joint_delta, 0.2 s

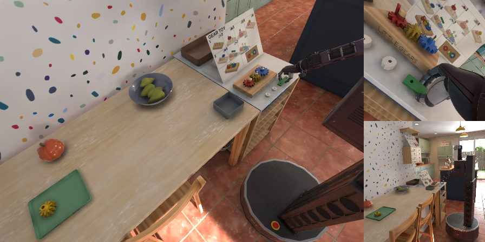R joints 61 71 -98 106 30 -33 62, 458 -295 13, 1 0 -100, 99 13 1, 20, tips 13 23 104, 20 55 105, 6 55 105, -8 34 48, -18 34 43. Torso joints 629. Base. Camera 54 605 809, 54 -25 -81, -55 -83 -11

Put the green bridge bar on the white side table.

R500500500500500500500486t501503499i499498500m500498500r500500500l500500500 B500500500
